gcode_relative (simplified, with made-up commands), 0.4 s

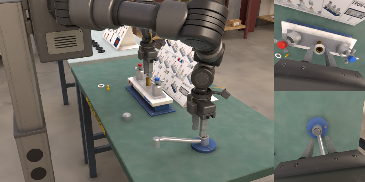R 440 -381 936, 0 0 -100, -1 -100 0, 37. L 432 61 993, 0 0 -100, 1 -100 0, 35. Base. Camera -68 -1150 1505, 31 85 -42, 94 -35 -2

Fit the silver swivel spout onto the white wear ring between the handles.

T1 G91 G1 X-0.3 Y0.8 Z-8.2 A0.0 B0.0 C0.5 S37.1
T2 G91 G1 X0.2 Y-0.1 Z-7.6 A0.0 B0.0 C0.0 S24.9
